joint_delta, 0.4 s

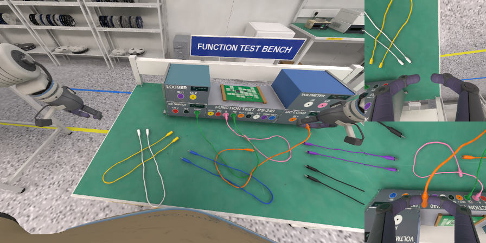R joints 129 66 -125 112 -68 -2 43, 430 -429 1012, 38 0 -92, 0 100 0, 6, tips 0 -12 130, 0 11 131. L joints 142 62 -127 128 -74 9 57, 366 369 1044, 29 -3 -96, 10 99 0, 19, tips 0 18 130, 0 -17 130. Torso joints 519. Base. Camera 96 9 1384, 64 6 -77, 10 -99 0

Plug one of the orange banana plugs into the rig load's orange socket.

R501492503506497499512494t500509495i500485491 L501511496496498498487499t500500500i500500500 B500418498
